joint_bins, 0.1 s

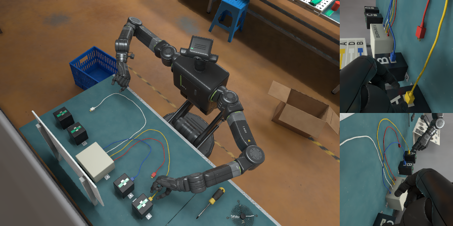R joints 86 93 -52 133 110 -49 -65, 431 -267 157, 70 -1 -71, 1 100 0, 33, tips 15 13 125, 15 79 126, 6 43 74, -10 40 67, -22 39 60. L joints 99 62 -84 84 120 -45 -98, 658 295 72, 71 -3 -71, 3 100 -2, 14, tips 15 -27 124, 15 -67 125, 7 -46 65, -10 -43 57, -22 -41 51. Torso joints 147. Base. Camera 943 493 1221, -47 -34 -82, -70 70 11

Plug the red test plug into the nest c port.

128 110 127 132 103 123 153 54 128 130 128 128 125 128 128 128 128 128 128 128 128 128 128 133 141 128 142 127 125 133 44 128 128 128 128 128 128 127 129 131 128 128 128 128 128 128 128 128 128 128
